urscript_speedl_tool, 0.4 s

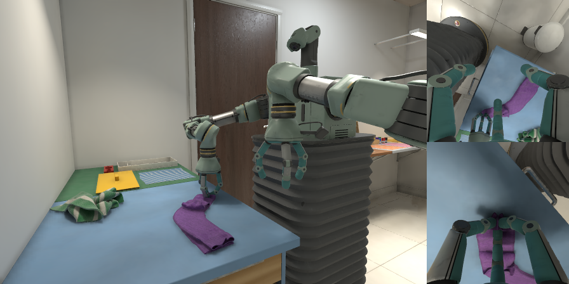R -24 293 802, 0 100 0, 60 0 -80, 4, tips 0 -12 143, 9 4 142, -7 4 141. L 173 153 541, 0 100 0, -15 0 -99, 90, tips 0 53 146, 46 -26 146, -46 -27 146. Base. Camera 1104, 0 11 99, 100 2 0

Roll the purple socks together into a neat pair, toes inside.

speedl(in_tool([-0.014, 0.006, -0.039, 0.00, 0.00, 0.00]), a=5) # right
rq_move(252) # right
set_thumb([0.000, 0.002, -0.002]) # right
set_index([-0.004, -0.002, -0.001]) # right
set_middle([0.004, -0.002, -0.001]) # right
speedl(in_tool([0.000, 0.000, 0.000, 0.00, 0.00, 0.00]), a=5) # left
rq_move(93) # left
set_thumb([0.000, 0.000, 0.000]) # left
set_index([0.000, 0.000, 0.000]) # left
set_middle([0.000, 0.000, 0.000]) # left
set_base([0.000, 0.000, 0.000])
